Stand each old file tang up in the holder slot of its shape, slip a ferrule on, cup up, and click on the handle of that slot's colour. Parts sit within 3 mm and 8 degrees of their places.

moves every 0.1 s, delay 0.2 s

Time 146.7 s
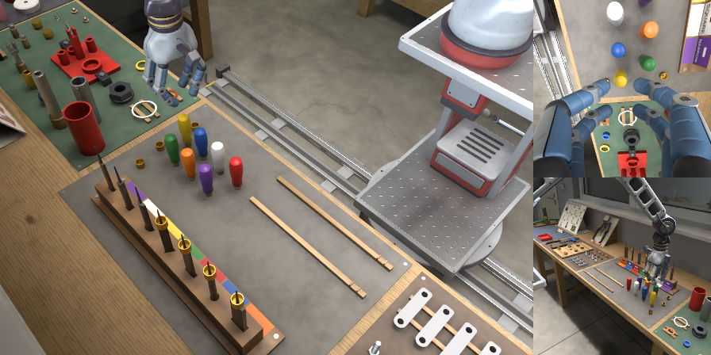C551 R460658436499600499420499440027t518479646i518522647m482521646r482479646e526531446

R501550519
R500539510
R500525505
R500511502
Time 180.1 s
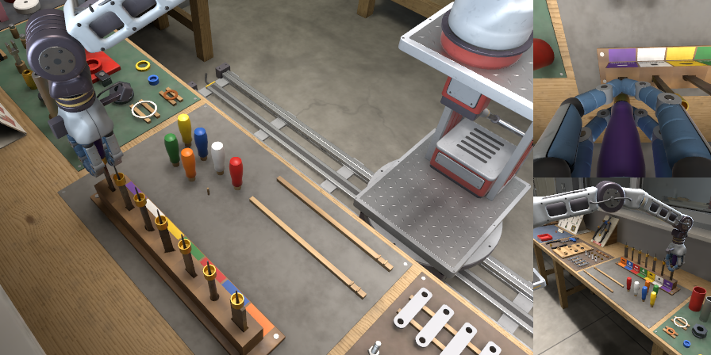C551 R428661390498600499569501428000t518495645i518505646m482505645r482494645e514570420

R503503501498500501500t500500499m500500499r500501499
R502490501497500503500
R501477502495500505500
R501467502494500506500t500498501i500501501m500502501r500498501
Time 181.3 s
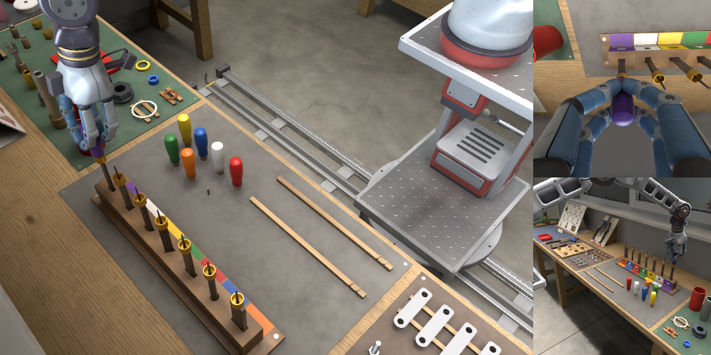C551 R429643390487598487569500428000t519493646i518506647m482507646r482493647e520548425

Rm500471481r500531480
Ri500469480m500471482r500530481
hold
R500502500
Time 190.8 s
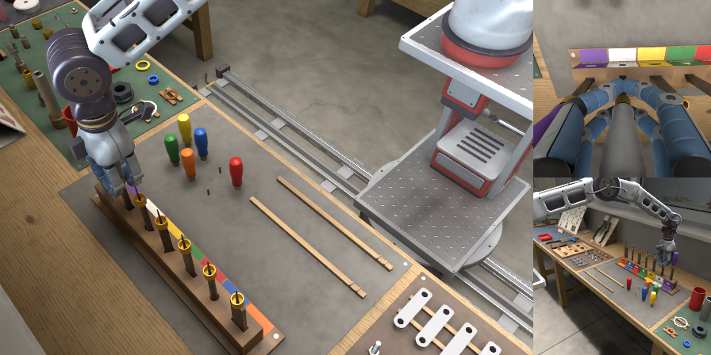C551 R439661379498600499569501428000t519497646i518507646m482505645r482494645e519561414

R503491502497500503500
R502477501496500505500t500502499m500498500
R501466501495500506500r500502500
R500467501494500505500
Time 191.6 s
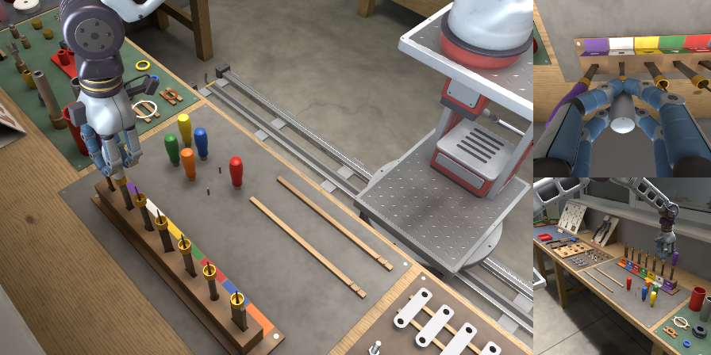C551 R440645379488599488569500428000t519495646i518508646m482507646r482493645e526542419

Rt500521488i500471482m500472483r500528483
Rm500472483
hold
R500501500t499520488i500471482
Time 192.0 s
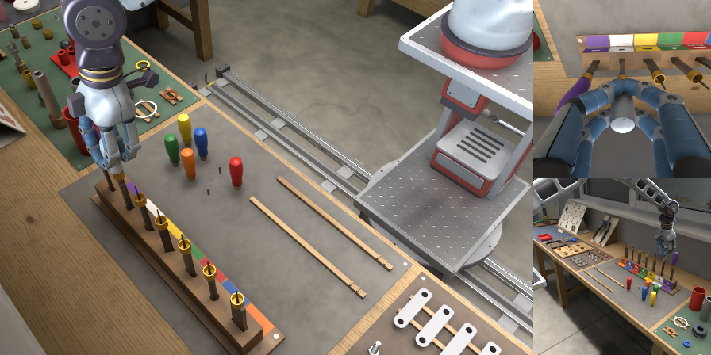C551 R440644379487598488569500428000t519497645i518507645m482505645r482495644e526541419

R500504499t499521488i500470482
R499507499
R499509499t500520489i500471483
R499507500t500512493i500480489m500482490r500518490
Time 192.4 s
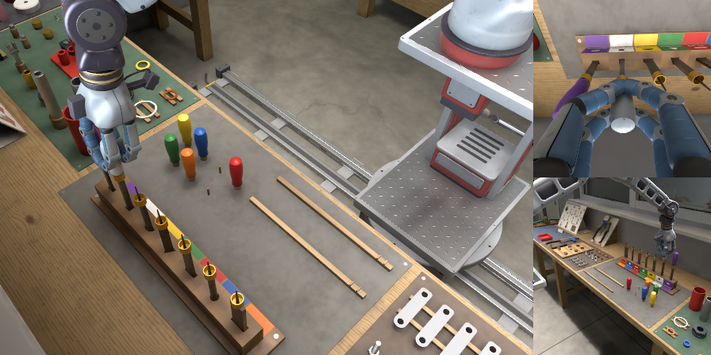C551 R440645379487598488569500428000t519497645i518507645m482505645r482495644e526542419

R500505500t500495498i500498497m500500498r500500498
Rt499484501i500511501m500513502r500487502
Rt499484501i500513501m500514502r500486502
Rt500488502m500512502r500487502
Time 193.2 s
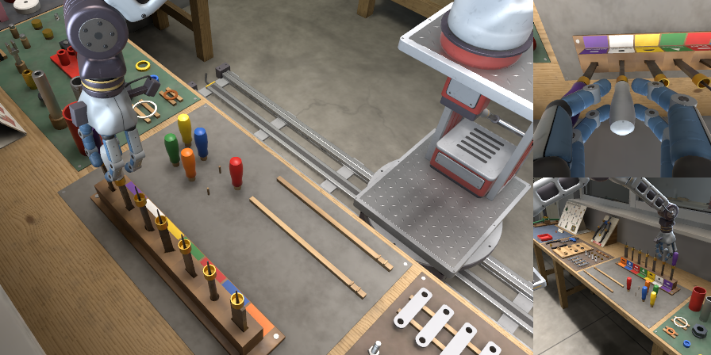C551 R440648379487598488569500428024t519479647i518520646m482519646r482480646e525544419

hold
R500494500
R500486500
R500473501
R501465504t500501500i500499500m500499500r500501500
R505468515t500502500i500496499m500496499r500504499
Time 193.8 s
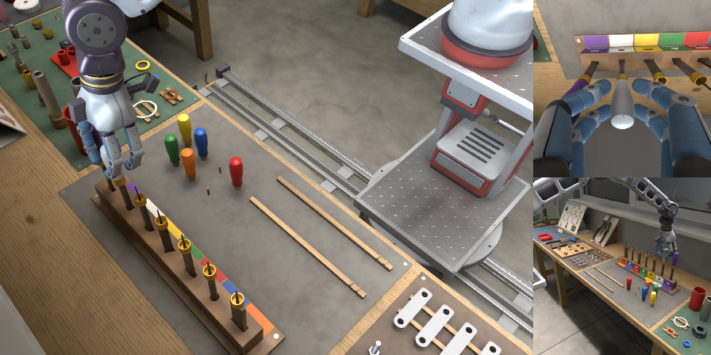C551 R440644379487598488569500428024t518480646i518520647m482520647r482480646e526541419

R510479528t500506498i500490497m500490497r500510497
R516497543t500501500i500499500m500499500r500501500
R520513553t500499501i500503501m500503501r500497501
R521525555500500500500
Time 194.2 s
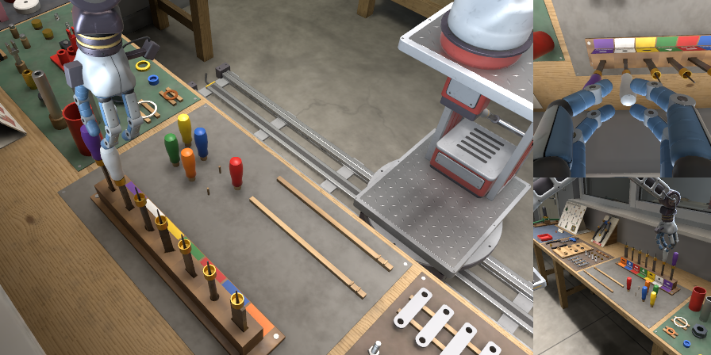C551 R442632385487598488569500428017t518482646i518516645m482516645r482484645e530533424

R521530554
R520535553
R519537551
R517541545
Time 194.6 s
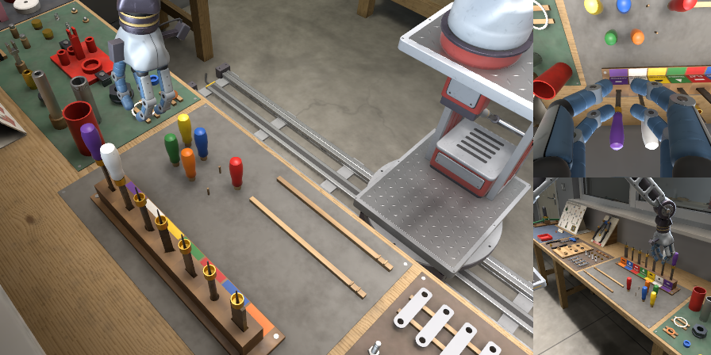C551 R451642408486598487569500428021t518481647i518518646m482518646r482482646e532525435

R515541538
R510533526
R506522514
R503511506
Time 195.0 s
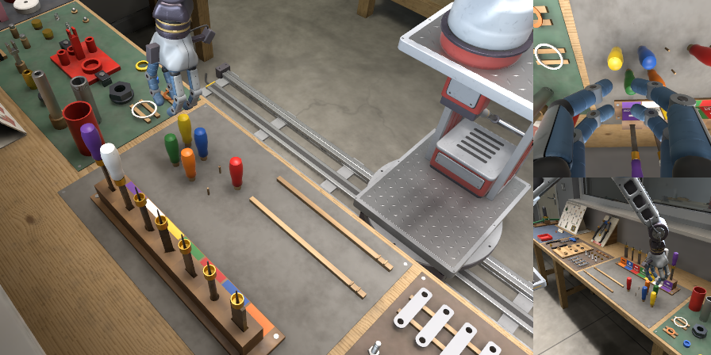C551 R458659428487598487569500428021t518481647i518519646m482518646r482481646e529528444

hold
hold
hold
R500505499
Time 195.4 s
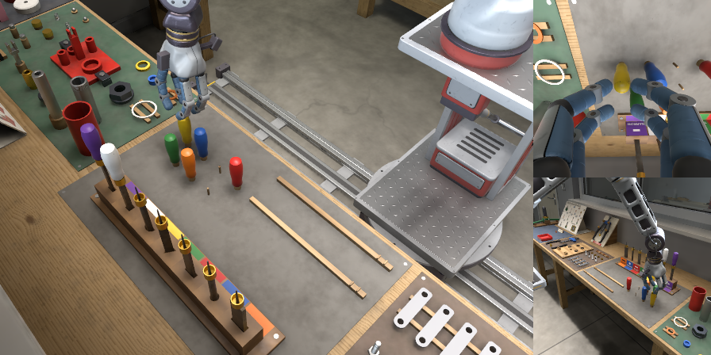C551 R459665432487598488569500428021t518481647i518519646m482518646r482481646e526531446

R500512499
R500521500
R500525501t500502500i500499500m500499500r500501500
R499521500t500505500i500496500m500496500r500504500
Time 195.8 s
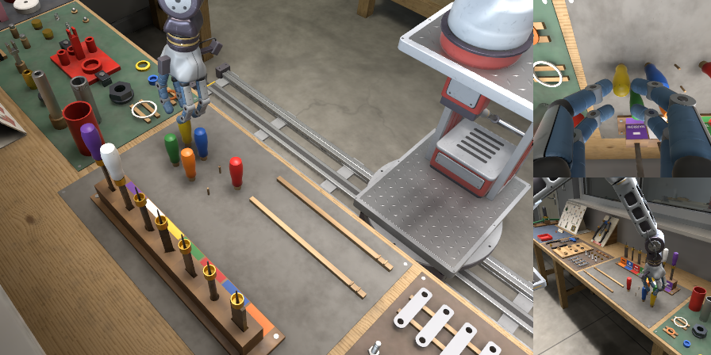C551 R459670432487598488569500428021t518481647i518519646m482518646r482481646e524534446

R500512500t500505500
R500505500t500505500i500496500m500495500r500504500
Rt500505500i500496500m500495500r500504500
Rt500505500i500496500m500495500r500504500
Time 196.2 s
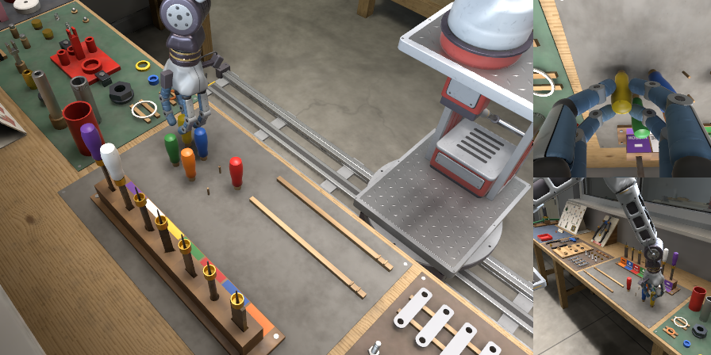C551 R459676432487598488569500428013t518486647i518515646m482515646r482485646e522538445

Rt500505500i500495500m500495500r500504500
Rt500505500i500495500m500495500r500504500
Rt500504500i500495500m500499500r500505500
Ri500495500m500501500r500505500
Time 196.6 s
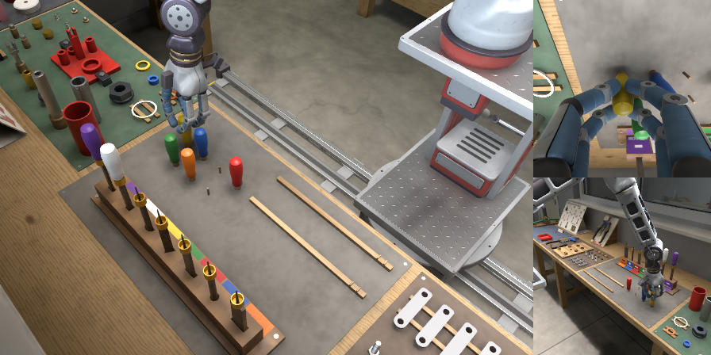C551 R459676432487598488569500428002t518492647i518511646m482510647r482489646e521538445

Rt500502499i500499499m500497499r500502499
Rt500510495i500487494m500485494r500512494
Rt500518490i500476486m500473486r500523487
Rt500522487i500470481m500469481r500529482
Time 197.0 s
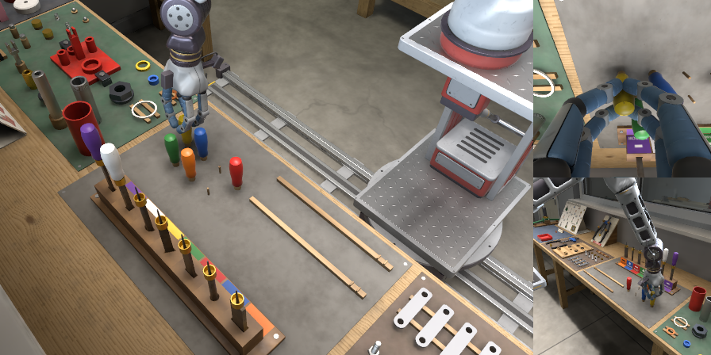C551 R459676432487598488569500428000t519494647i518508647m482510647r482492647e521538446

Ri500470481m500471481
Rm500472482
R500495500
R499489499
R499477497
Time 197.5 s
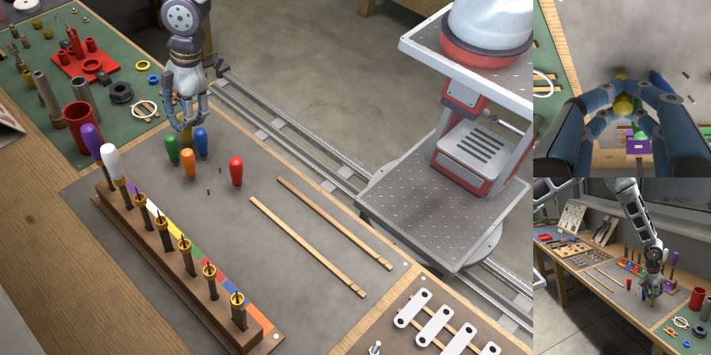C551 R459676432487598488569500428000t519497646i518507646m482505645r482494645e521538445

R499465494
R499455486
R499452478
R499454468
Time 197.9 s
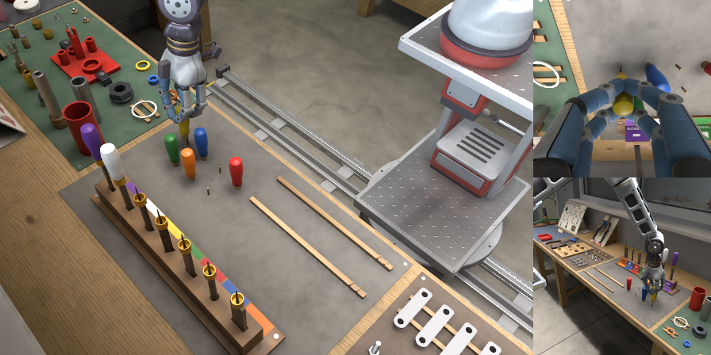C551 R459667431487598488569500428000t519497646i518507646m482505645r482495645e526532445

R498458461
R497463455
R497466453
R496470449
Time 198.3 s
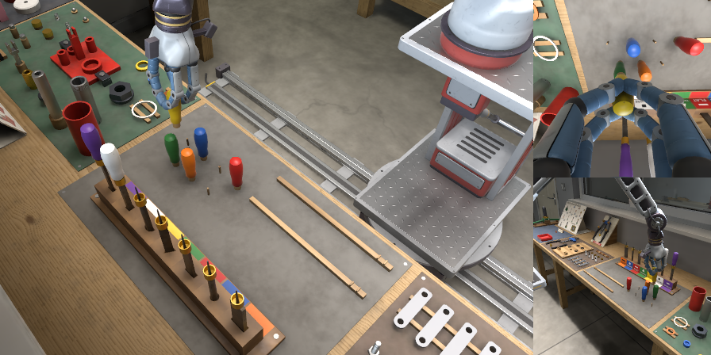C551 R459647418486598488569501428000t519497646i518507646m482505645r482495645e535522439

R495473448
R493478446
R492481446
R489486447
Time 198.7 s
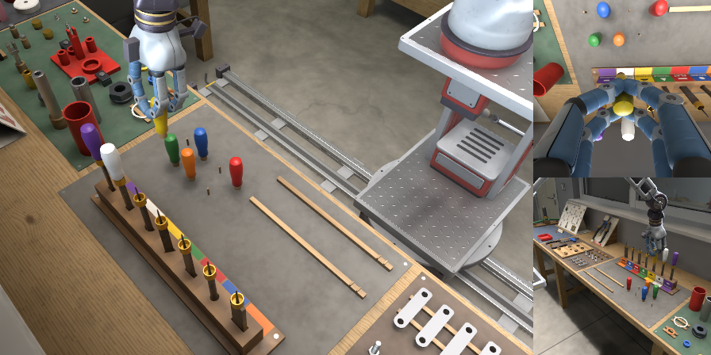C551 R457633396487598488569501428000t519497646i518507646m482505645r482495645e539520429

R487491451
R487497464
R491499478
R495500490
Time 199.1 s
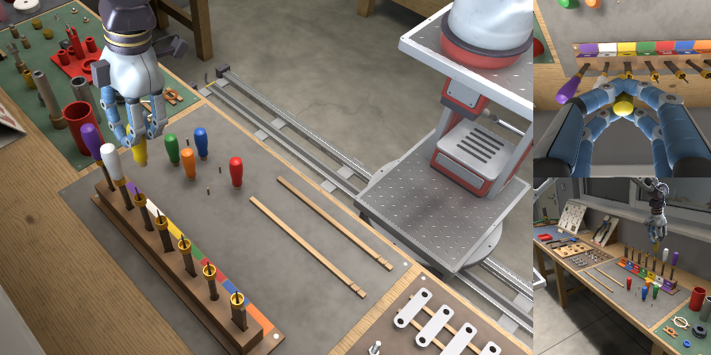C551 R452627371487598488569501428000t519497646i518507646m482505645r482495645e537528417

hold
hold
hold
R500504501500500499500
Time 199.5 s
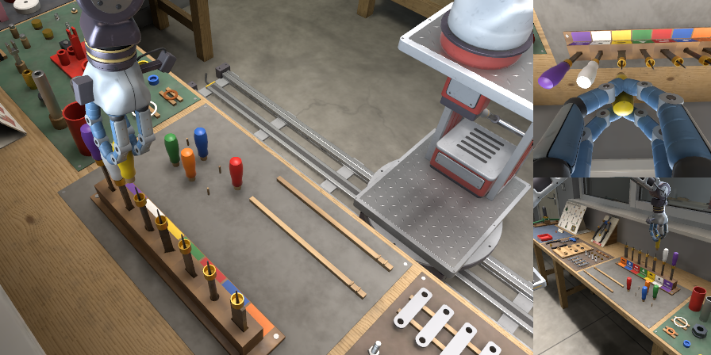C551 R450627367487598488569500428000t519497646i518507646m482505645r482495645e536530415

R500507501500500497500
R499512501500500496500
R499515501500500497500
R500520501500500498500
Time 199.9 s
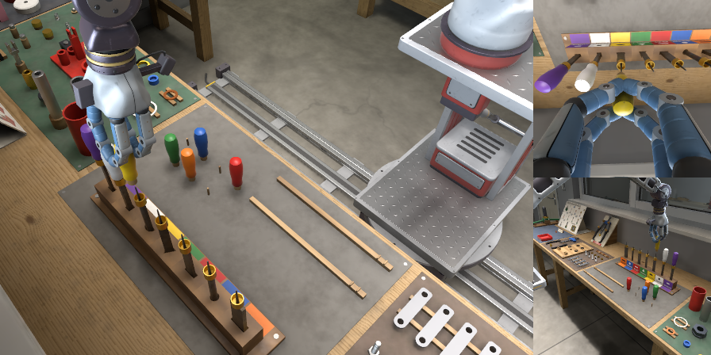C551 R451629368490599488569498428000t519497646i518507646m482505645r482495645e535532415

R501524501
R500530500501500499500
R500535499504500498500
R500537499506499496500
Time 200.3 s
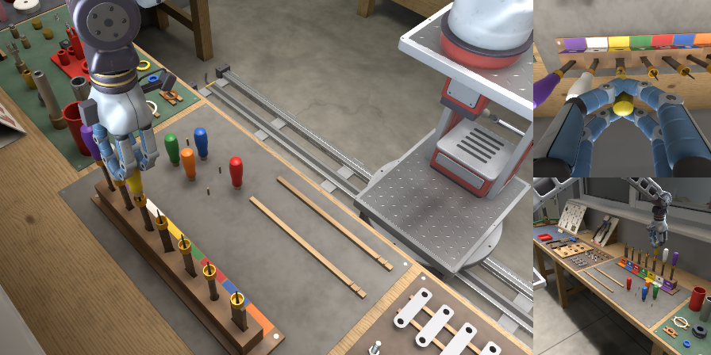C551 R451638368492599488569497428000t519497646i518507646m482505645r482495645e532536414

R500538499506499496500
R500535499505500497500
R501527499505500498500
R500520500
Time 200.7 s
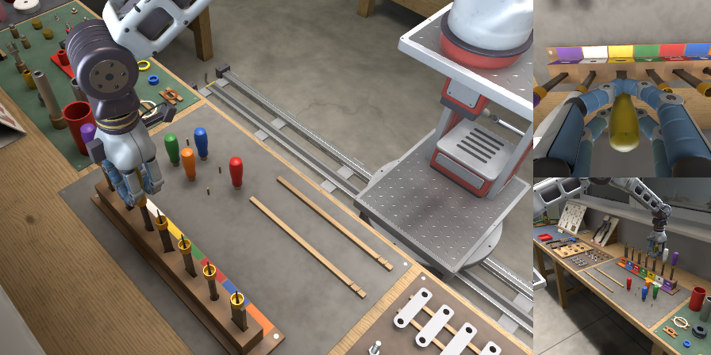C551 R450654368497600496569499428000t519497646i518507646m482505645r482495645e526548410

R500514500
R500512501
R500515500500500499500
R501517501
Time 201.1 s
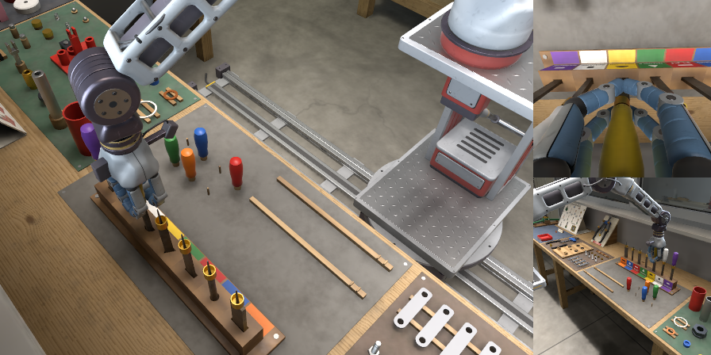C551 R450661368498600499569501428000t519497646i518507646m482505645r482495645e524555408

R502518501t499514492i500478488m500480488r500519489
Rt499507496i500488494m500490494r500509495
R503517502t500500499i500498499m500500499r500499500
R503511502499500500500t500500499i500499499
R503504502498500501500
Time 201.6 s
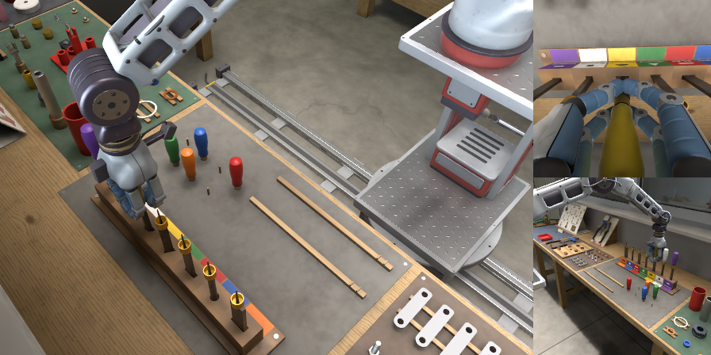C551 R450661367498600499569500428000t518495646i518507646m482506645r482493645e524555408

R503491502497500503500
R501477502496500505500
R500467501495500506500
R500467501494500505500r500502499
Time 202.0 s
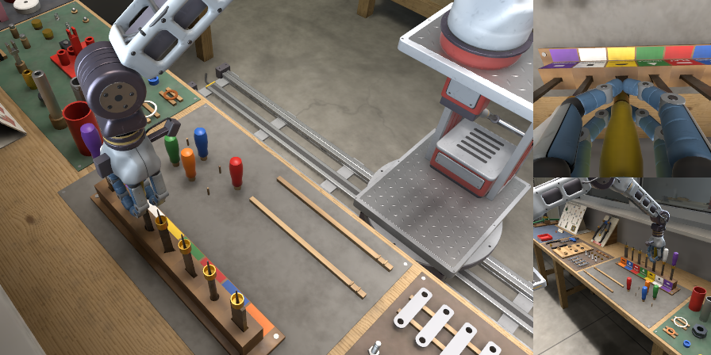C551 R451658368495600495569500428000t519495646i518508646m482506645r482492645e525551409

R501473500495500504500i500497499
R501480501497500503500m500497499
R500489500t500508496i500488495m500489495r500511495
R500495500t500514493i500480490m500481490r500519490
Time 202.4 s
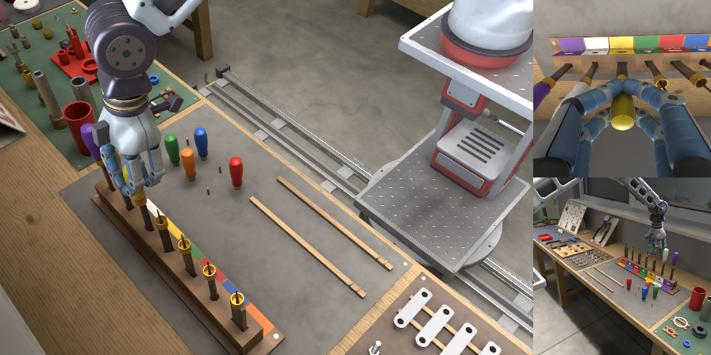C551 R451645368488598488569500428000t519494646i518508646m482507645r482493645e530539413

Rt500517491i500476487m500477487r500522488
Rt500519490i500474485m500475485r500524486
Rt499521488i500472482m500472482r500527483
R500500500m500473483
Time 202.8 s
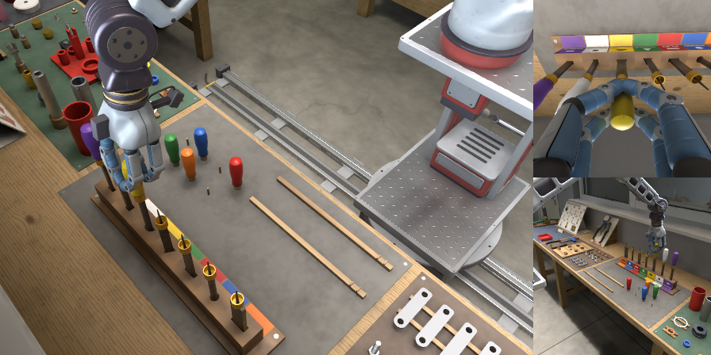C551 R451644368487598487569500428000t519496645i518506645m482505645r482494645e532537414

R499503500i500471482m500472483
R499506499i500471483m500473484r500527484
R499508499t500512493i500480489m500482490r500518490
R500507499t500496499i500499497m500500498r500500498
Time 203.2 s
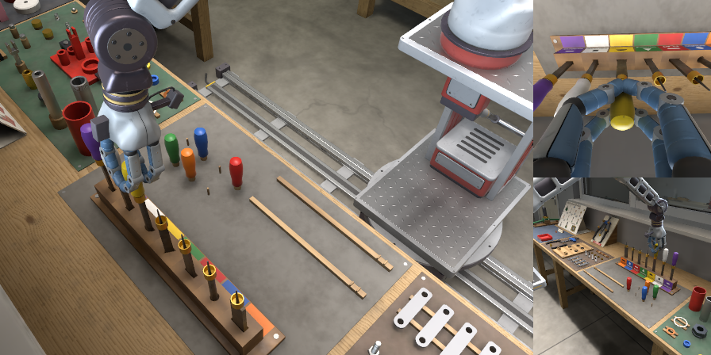C551 R450645368487598487570500428000t519497645i518506645m482504645r482494644e531538413

R500504500t500485501i500512501m500514501r500487502
R500501500t499485502i500514502m500515502r500486502
Rt499488502r500487502
Rr500494501
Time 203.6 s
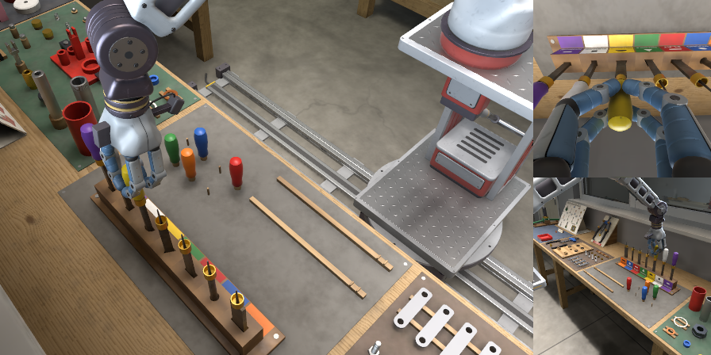C551 R450647368487598487570500428008t519487646i518511645m482511645r482488645e531539413

Rt500499500
hold
hold
R500494500r500501500
R500487500
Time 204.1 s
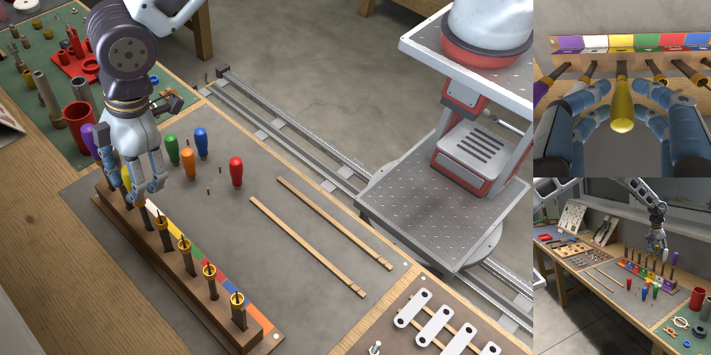C551 R450647368487598487570500428024t518480647i518520647m482520647r482479647e530539413

R500475501
R500468503t500501500i500499500m500499500
R500469514r500501500
R502480527500500500500
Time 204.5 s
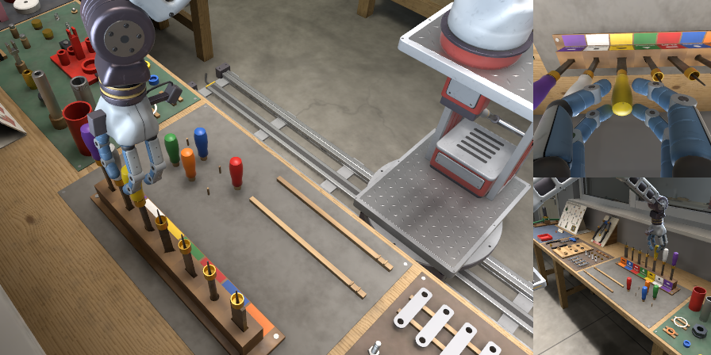C551 R450639368487598487570500428024t518480647i518520647m482520647r482480647e532536414

R503497541
R504513549
R504526553
R505531552
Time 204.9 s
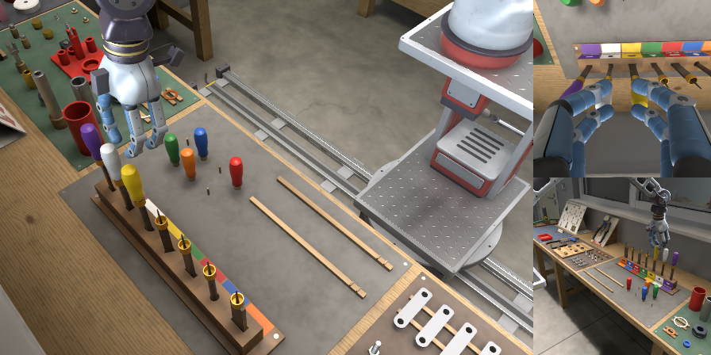C551 R451634381487598487570500428022t518481647i518519647m482519647r482481647e535528421

R504536550
R504538548
R504541542
R504540535
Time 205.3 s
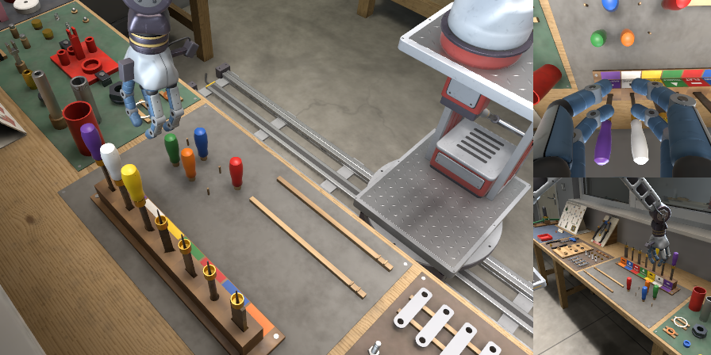C551 R453648403487598487570500428022t518481647i518519647m482519647r482481647e532527431

R502532524
R501521513
R501511505
hold
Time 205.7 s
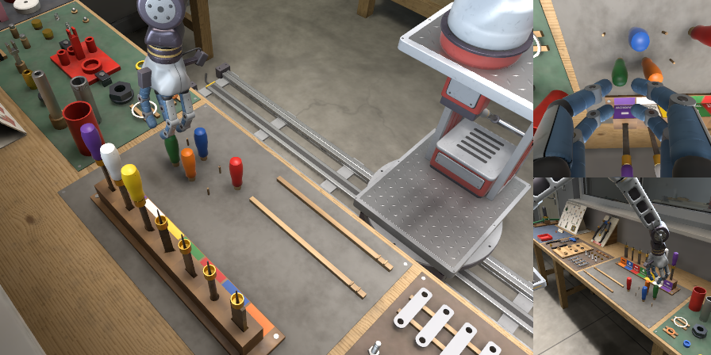C551 R454663417487598487570500428022t518481647i518519647m482519647r482481647e526533437

hold
hold
R500505500
R500512500
R500521500
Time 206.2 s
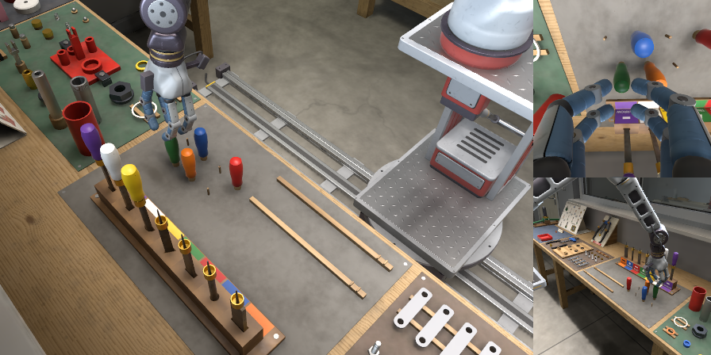C551 R454665417487598487570500428022t518481647i518519647m482519647r482481647e525535438

R500525500t500502500i500498500m500498500r500502500
R500521500t500505500i500495500m500495500r500505500
R500512500t500505500i500495500m500495500
R500505500t500505500i500495500m500495500r500505500
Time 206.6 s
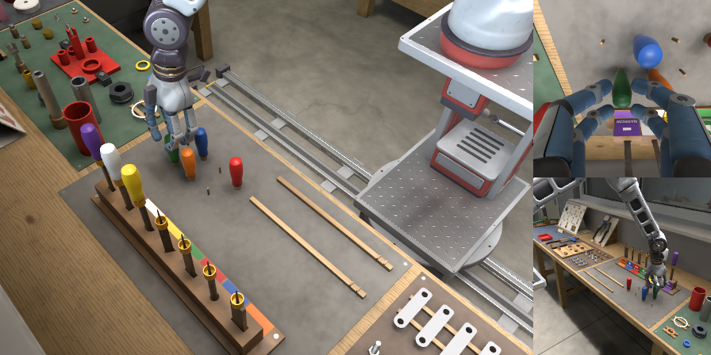C551 R454674417487598487569500428020t518482647i518518647m482518647r482482647e522540437

R500502500501501500500t500505500i500495500m500495500r500505500
Rt500505500i500495500m500495500r500505500
R500500500500500500500t500505500i500495500m500495500r500505500
Rt500505500i500495500m500495500r500505500
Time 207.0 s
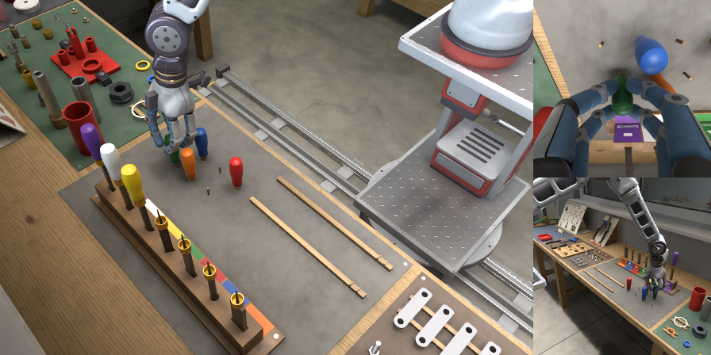C551 R454676417487598488569501428005t518490647i518511647m482511647r482489647e520542437

Rt500505500i500494500m500499500r500505500
Rt500504498i500493497m500493497r500507497
Rt500512493i500482490m500481490r500518490
Rt500519488i500472482m500470482r500528482
